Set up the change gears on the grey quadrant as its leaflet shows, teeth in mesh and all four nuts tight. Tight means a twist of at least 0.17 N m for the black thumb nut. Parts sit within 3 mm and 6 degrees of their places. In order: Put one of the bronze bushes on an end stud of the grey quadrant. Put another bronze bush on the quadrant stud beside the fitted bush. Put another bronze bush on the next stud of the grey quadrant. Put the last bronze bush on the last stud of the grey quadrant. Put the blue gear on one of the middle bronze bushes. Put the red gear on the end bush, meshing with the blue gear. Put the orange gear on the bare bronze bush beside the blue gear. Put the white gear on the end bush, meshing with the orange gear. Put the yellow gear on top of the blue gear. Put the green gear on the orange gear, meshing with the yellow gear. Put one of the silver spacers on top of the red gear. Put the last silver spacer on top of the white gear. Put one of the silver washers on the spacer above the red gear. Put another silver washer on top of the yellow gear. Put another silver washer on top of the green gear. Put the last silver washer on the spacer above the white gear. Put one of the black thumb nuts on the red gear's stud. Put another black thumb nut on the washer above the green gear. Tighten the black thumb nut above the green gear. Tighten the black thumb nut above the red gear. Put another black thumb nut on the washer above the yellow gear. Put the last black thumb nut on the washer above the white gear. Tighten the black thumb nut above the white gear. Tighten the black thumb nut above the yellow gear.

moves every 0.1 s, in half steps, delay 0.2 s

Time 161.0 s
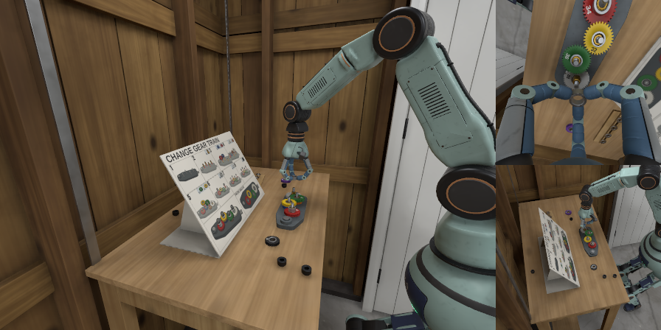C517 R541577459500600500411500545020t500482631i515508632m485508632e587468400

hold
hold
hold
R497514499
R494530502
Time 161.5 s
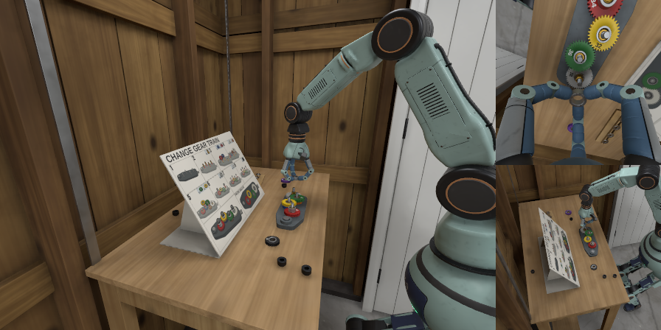C517 R542577459500600500411500545020t500482631i515508632m485508632e587468401

R494542502
R497546499
R500540500
R500528500
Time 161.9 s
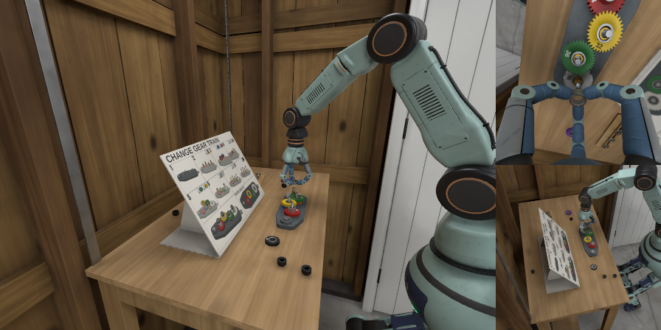C517 R541583460500600500411500545020t500482631i515508632m485508632e585470403

R500518500
R500512500
R500510500
R500510500
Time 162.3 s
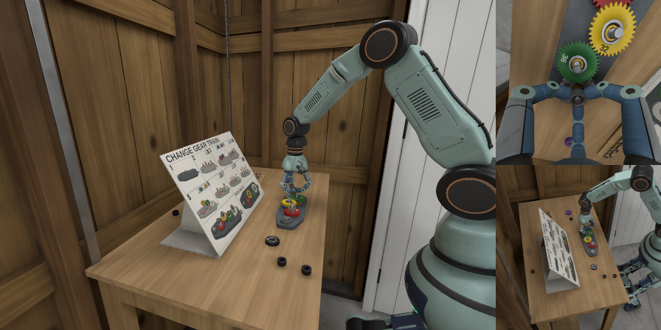C517 R541590460500600500411500545020t500482631i515508632m485508632e582473406

R500512500
R500512500
R500510500
R500506500
